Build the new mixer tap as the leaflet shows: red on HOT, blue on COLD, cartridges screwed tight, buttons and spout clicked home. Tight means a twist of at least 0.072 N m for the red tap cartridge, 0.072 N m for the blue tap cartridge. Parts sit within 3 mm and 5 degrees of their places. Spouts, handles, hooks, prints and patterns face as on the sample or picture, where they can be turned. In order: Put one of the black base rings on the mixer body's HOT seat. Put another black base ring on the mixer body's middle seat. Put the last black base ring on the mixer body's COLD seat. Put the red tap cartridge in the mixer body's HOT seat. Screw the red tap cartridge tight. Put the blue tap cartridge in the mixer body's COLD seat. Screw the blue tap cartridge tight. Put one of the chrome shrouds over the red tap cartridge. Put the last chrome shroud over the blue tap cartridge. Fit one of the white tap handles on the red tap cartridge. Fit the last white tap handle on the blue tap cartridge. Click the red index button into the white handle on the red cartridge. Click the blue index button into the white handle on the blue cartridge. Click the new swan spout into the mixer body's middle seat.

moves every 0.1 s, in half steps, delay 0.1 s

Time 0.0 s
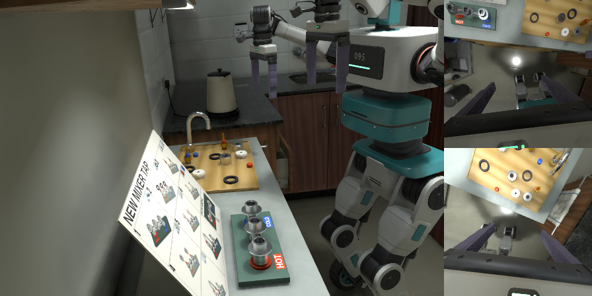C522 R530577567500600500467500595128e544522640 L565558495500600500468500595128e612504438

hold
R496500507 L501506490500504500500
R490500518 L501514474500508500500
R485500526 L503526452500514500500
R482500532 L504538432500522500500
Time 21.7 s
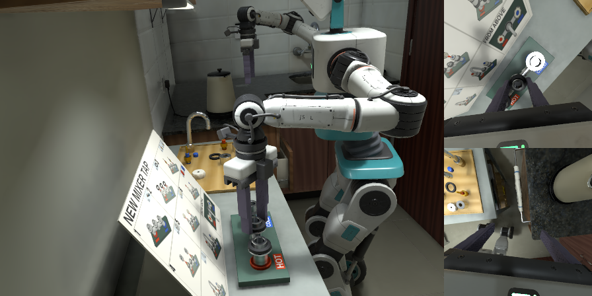C522 R521577636500600500519500598128e576525686 L508617422500600500566500575056e583557424

hold
L500488503e499508502
L499472504
L494462524
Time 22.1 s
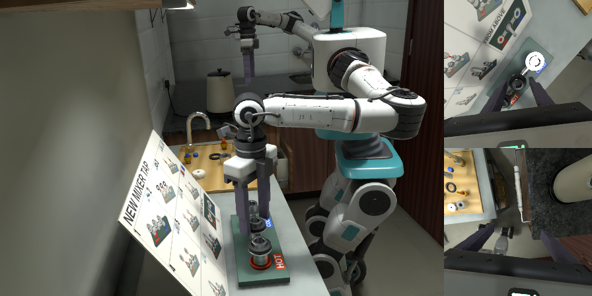C522 R521577636500600500519500598128e576525686 L508616423500600500566500575061e583558424

L489464555500502500503
L482472580500504500500
L478486598501504498500
L478498606501504498500
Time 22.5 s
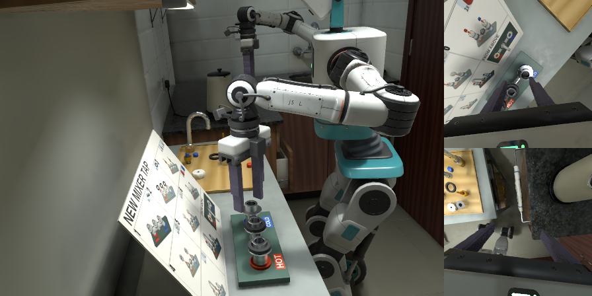C522 R521577636500600500519500598128e576525686 L505609436500600500567500574061e579556424

L479506609500504500500
L477510608500504500500
L477510608503504500500
L477510608503504500500
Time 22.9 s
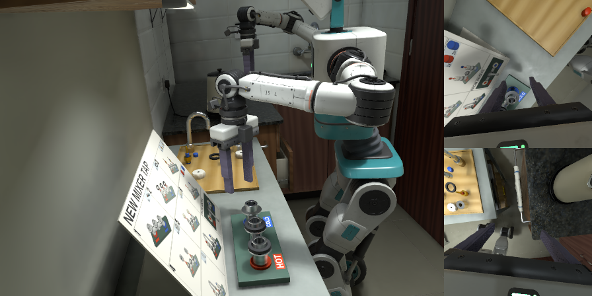C522 R521577636500600500519500598128e576525686 L500610460500600499569500572064e568551425

L477510608502504501500
L478510606502504501500
L478508606503504500500e422468540
L477508608503504500500
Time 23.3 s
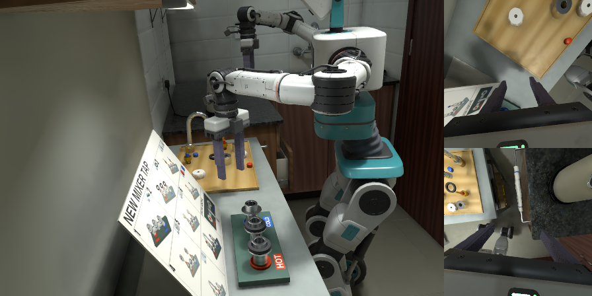C522 R521577636500600500519500598128e576525686 L495612484500600500572500570064e552545431

L476508606502504501500
L477510608500504500500
L478510606500504500500
L477510608502504501500e431484575
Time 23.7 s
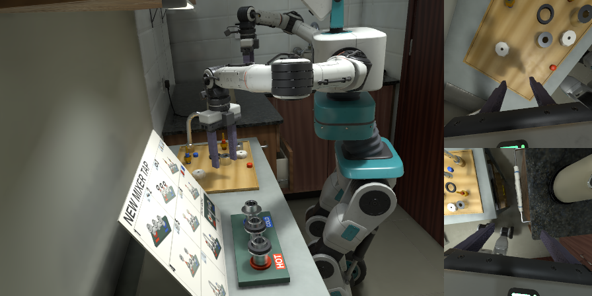C522 R521577636500600500519500598128e576525686 L491614505500600499573500568064e533539444

L478510606502504501500e437486580
L478510606502504501500e442492587
L477510608502504501500e449498588
L477514605502504501500e455506591
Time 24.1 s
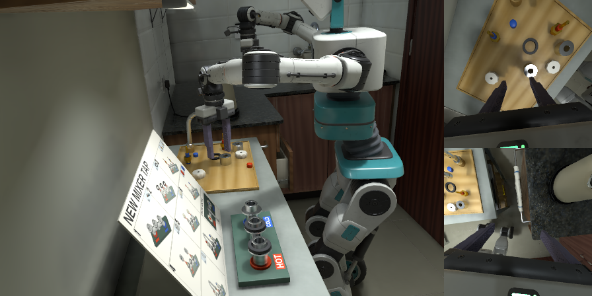C522 R521577636500600500519500598128e576525686 L486616528500600499575500566064e518537462

L479520599502504501500e462510592
L483524583e474512575
L487526560502502501500
L492524536
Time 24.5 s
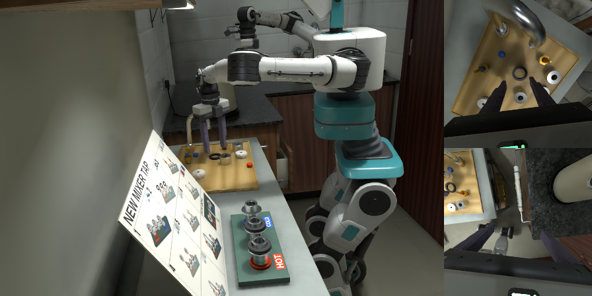C522 R521577636500600500519500598128e576525686 L481621552500600499577500564064e510538482

L495518514502502501500
L499512502
hold
hold
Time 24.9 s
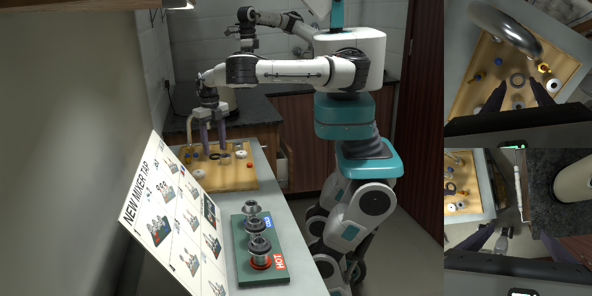C522 R521577636500600500519500598128e576525686 L481625555500600500578500563064e508541487

hold
L500512500
L500522500
L500524500
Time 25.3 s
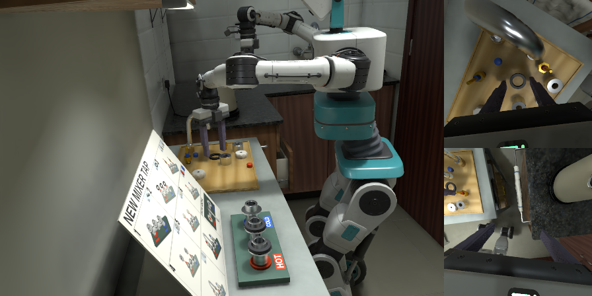C522 R521577636500600500519500598128e576525686 L481627555500600500578500563064e508541487

L499518502
hold
L498502499
L500500497500500500479
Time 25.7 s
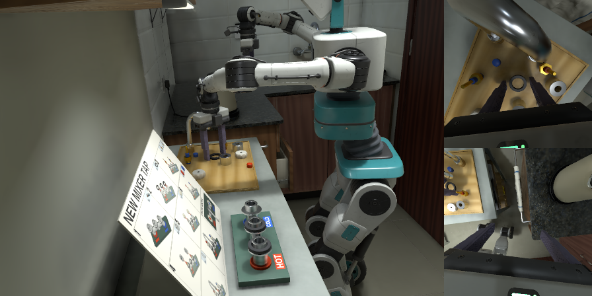C522 R521577636500600500519500598128e576525686 L480630555500600500578500563064e508544487

hold
hold
hold
L500498500
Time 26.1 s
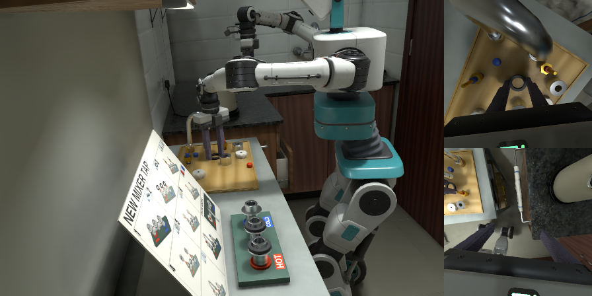C522 R521577636500600500519500598128e576525686 L480630554500600500578500563046e508544487

L500484500
L501464496500500500496
L506448476
L511440451e518462449
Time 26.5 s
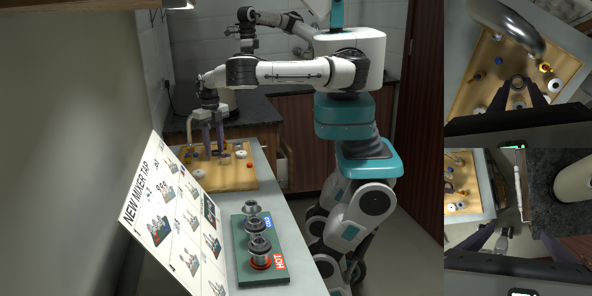C522 R521577636500600500519500598128e576525686 L481624553499600500578500563046e508542486

L515448428
L520462411
L522476402
L523484398
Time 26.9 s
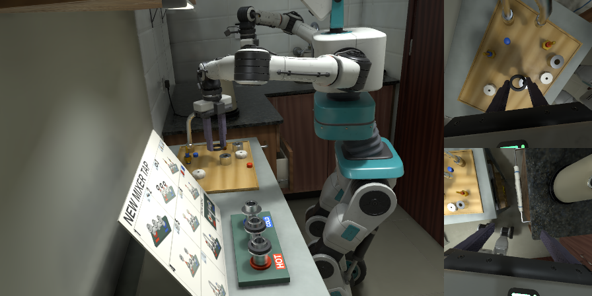C522 R521577636500600500519500598128e576525686 L484614537499600500578500563046e514536471

L522488399e553500416
L522490399e557500423
L523490398
L523490398
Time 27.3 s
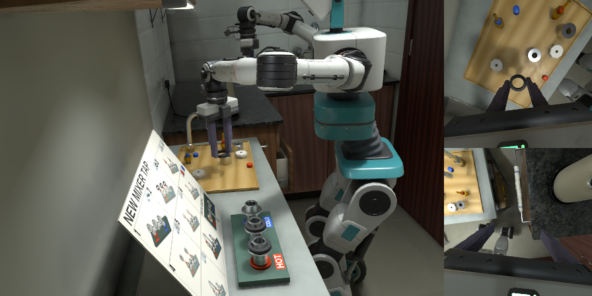C522 R521577636500600500519500598128e576525686 L489611514499600500578500563046e526536452

L520492398
L522492399
L522490399
L522490399
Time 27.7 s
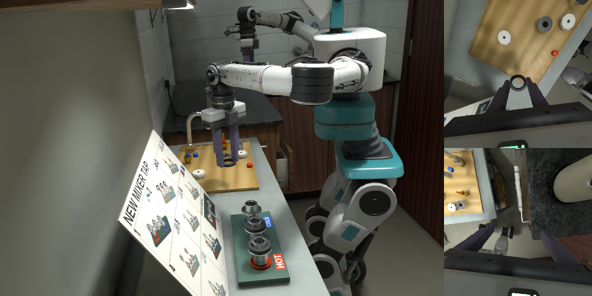C522 R521577636500600500519500598128e576525686 L494609492500600501578500563046e542541436

L522490397
L522490397
L522492399
L522494399
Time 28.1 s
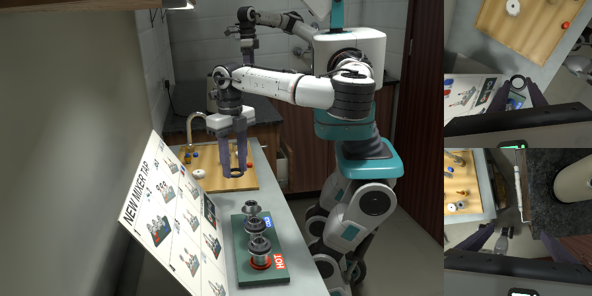C522 R521577636500600500519500598128e576525686 L499607469500600501578500563046e560548428

L521494404
L520496411
L515502431
L511506451e521516500
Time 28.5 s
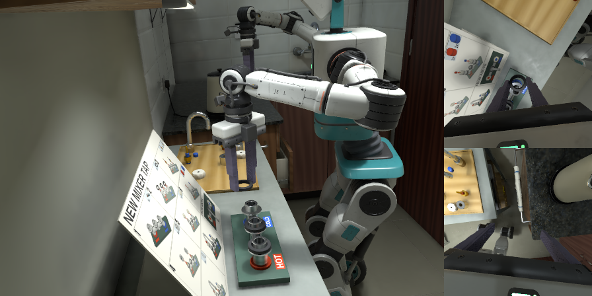C522 R521577636500600500519500598128e576525686 L504606449500600501578500563046e573553424

L505508473
L501508490
L500506497
hold
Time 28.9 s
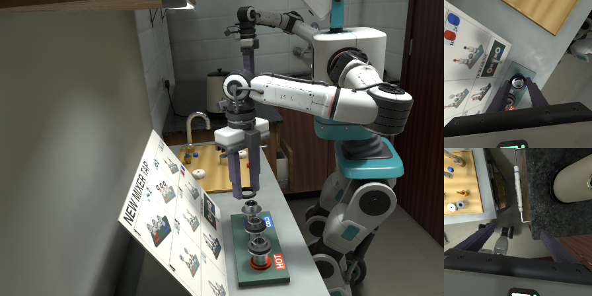C522 R521577636500600500519500598128e576525686 L505608443500600500578500563046e576555424

hold
L508508491496500499500
L515516483491500498500
L512520486
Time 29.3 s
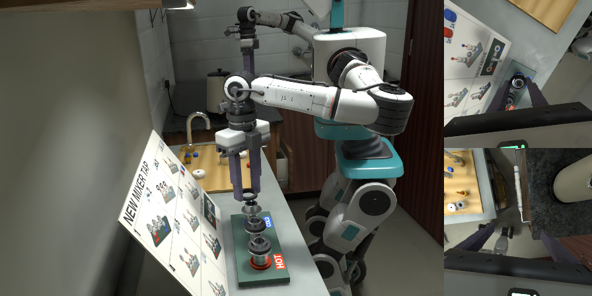C522 R521577636500600500519500598128e576525686 L506609442501600498578501563046e576555424

L505520494
L501518498498500499500
L500518500
L500518500
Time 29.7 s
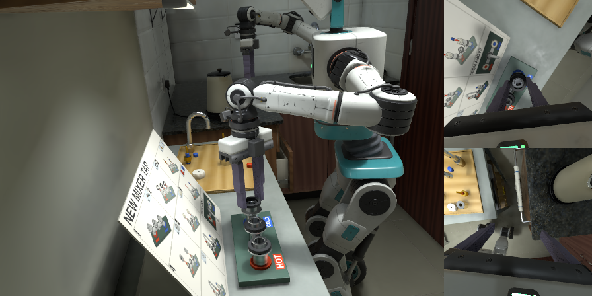C522 R521577636500600500519500598128e576525686 L507613441501600496578502563046e578556424

L500518500
L500512500
hold
L500500500
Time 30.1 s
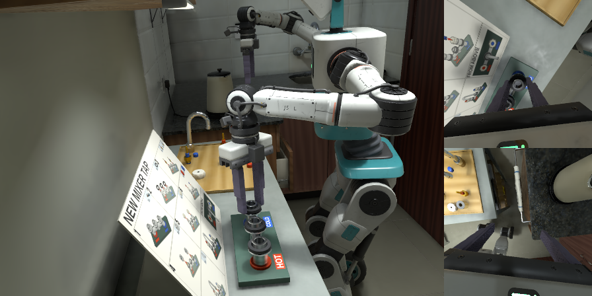C522 R521577636500600500519500598128e576525686 L507616441502600495578502563046e578555424

hold
L500500500500500500515
hold
hold
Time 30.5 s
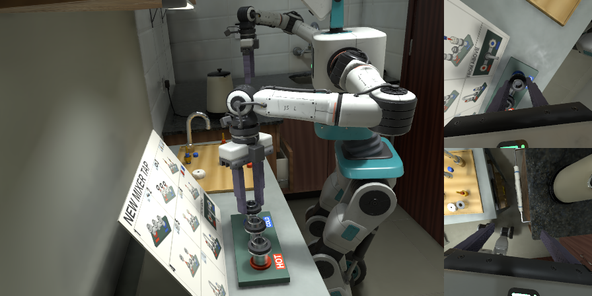C522 R521577636500600500519500598128e576525686 L507617441501600495578502563046e578556424

hold
hold
hold
L500498500500500500481
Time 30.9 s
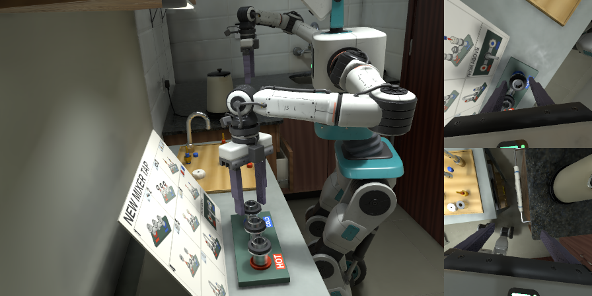C522 R521577636500600500519500598128e576525686 L507617441502600495578502563061e578556424

L499484504
L497472513502498501500
L490470536502488501500
L483474562502480501500
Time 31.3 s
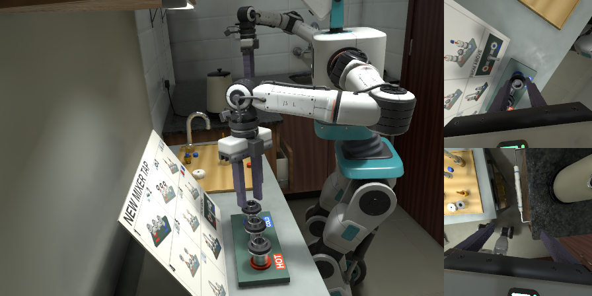C522 R521577636500600500519500598128e576525686 L507613443501600496576502564042e578555424

L476482585502478501500
L474488599503480500500
L471492605503480500500
L471496605503480500500
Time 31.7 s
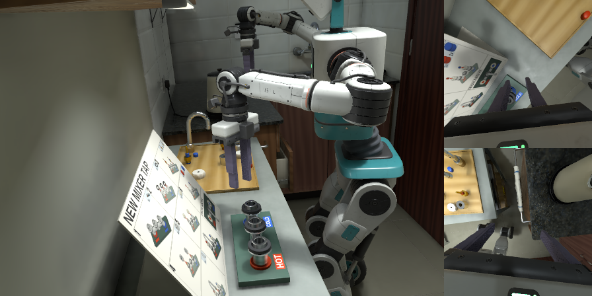C522 R521577636500600500519500598128e576525686 L501609462501600497565502576042e567550426

L473498607502480501500e421466532
L473498607503478503500e422464538
L474496608504476501500e425464543
L477498608504476501500
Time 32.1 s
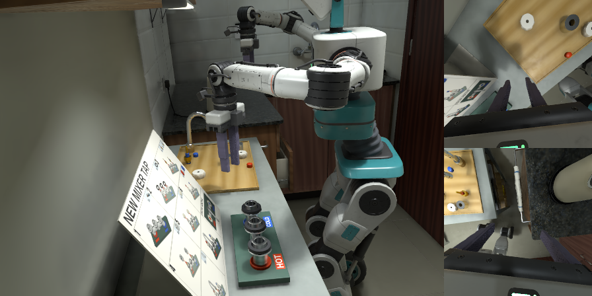C522 R521577636500600500519500598128e576525686 L495608486501600498552501585042e549543432

L480498608503476503500
L483498607504476501500
L486498607503476500500
L488498607502476501500e437474575
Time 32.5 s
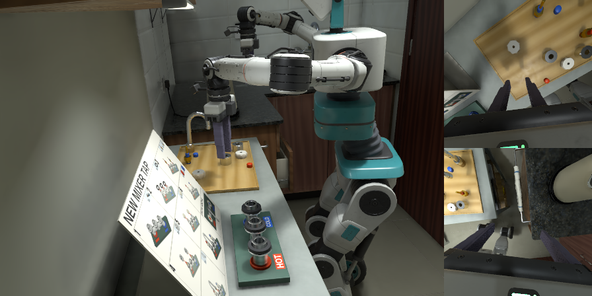C522 R521577636500600500519500598128e576525686 L491608510500600500536500593042e533537445

L490498608502476501500e443474580
L493496608502476501500e449480583
L497498609502476501500e453488587
L498498611502478501500e459490592
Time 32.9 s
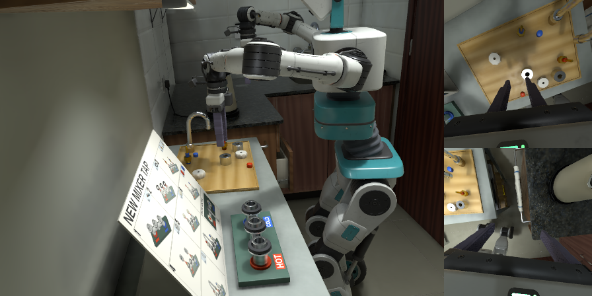C522 R521577636500600500519500598128e576525686 L489607531500600499520501598042e519532463

L498498611503480500500e465494594
L498500608501484498500e472496595
L499502603500484500500e479498596
L499502595502482501500e486500592
